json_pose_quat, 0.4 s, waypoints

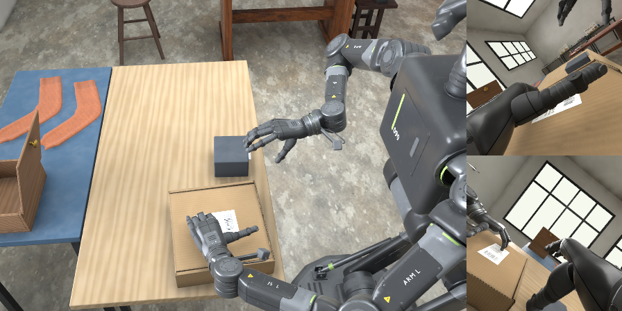R 366 -162 186, 64 12 -76, 75 15 65, 96, tips 15 -12 123, 21 106 124, 4 106 125, -13 107 121, -28 103 103. L 531 12 67, 15 -54 -83, -28 78 -56, 44, tips 123 -19 41, 21 -78 125, 4 -78 126, -13 -79 122, -29 -103 103. Base. Camera 509 689 1088, -4 -69 -73, -100 7 0
{"right": {"position": [0.366, -0.162, 0.186], "rotation": [0.220, 0.597, 0.725, 0.266], "gripper": 0.096, "thumb": [0.015, -0.012, 0.123], "index": [0.021, 0.106, 0.124], "middle": [0.004, 0.106, 0.125], "ring": [-0.013, 0.107, 0.121], "little": [-0.028, 0.103, 0.103]}, "left": {"position": [0.531, 0.012, 0.067], "rotation": [0.030, -0.157, 0.942, -0.294], "gripper": 0.044, "thumb": [0.123, -0.019, 0.041], "index": [0.021, -0.078, 0.125], "middle": [0.004, -0.078, 0.126], "ring": [-0.013, -0.079, 0.122], "little": [-0.029, -0.103, 0.103]}, "base": [0.000, 0.000, 0.000]}

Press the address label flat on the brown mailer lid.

{"right": {"position": [0.366, -0.163, 0.186], "little": [-0.028, 0.105, 0.103]}, "left": {"position": [0.530, 0.012, 0.053], "rotation": [0.024, -0.158, 0.946, -0.283], "gripper": 0.041, "thumb": [0.124, -0.019, 0.041], "index": [0.021, -0.077, 0.125], "middle": [0.003, -0.073, 0.123], "little": [-0.028, -0.105, 0.102]}}
